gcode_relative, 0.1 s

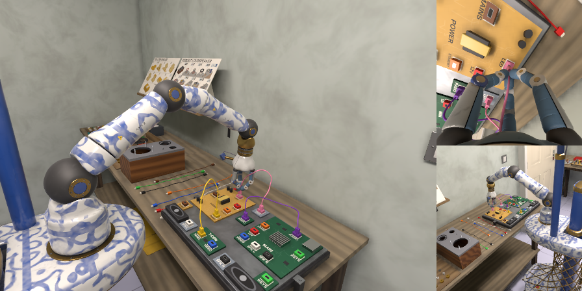R 638 20 100, 0 7 -100, 100 -3 -1, 1, tips 0 -9 147, 8 4 147, -6 3 146. Base. Camera 17 -637 588, 57 75 -33, 80 -60 2

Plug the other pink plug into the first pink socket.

G91 G1 X-0.2 Y0.9 Z1.0 A2.1 B0.0 C0.0 S0.0
